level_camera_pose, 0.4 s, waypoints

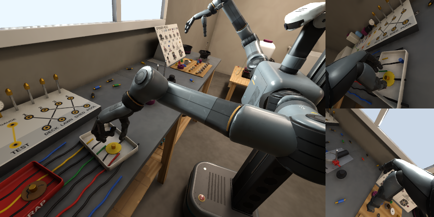R 226 148 1073, 0 100 0, -95 0 31, 96, tips 17 -13 122, 29 106 123, 6 107 125, -18 107 121. L -112 384 368, 2 99 -14, 99 0 11, 36, tips 17 -20 124, 26 -73 124, 6 -73 124, -13 -40 66. Base. Camera 442, 8 57 82, 99 -13 0
R556537518500600500405500531096t500500500i500500500m500500500r500500500 L472596342502599486599500511036t500500500i500500500m500500500r500500500 B500500500

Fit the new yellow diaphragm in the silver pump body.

L472604342501599486599500511021t500491500i500507500m500507500
